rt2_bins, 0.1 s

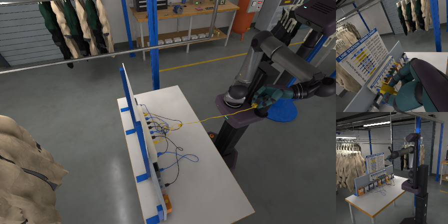R 279 297 602, 84 18 -51, 21 -98 0, 3, tips 16 34 124, 16 60 125, 7 45 63, -10 43 56, -22 42 51. Base. Camera 792 602 1087, -23 -61 -76, -94 34 1

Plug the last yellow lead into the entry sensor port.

0 127 129 129 128 128 128 255 128 128 128 128 128 128 128 128 128 128 128 128 128 128 128 128 128 128
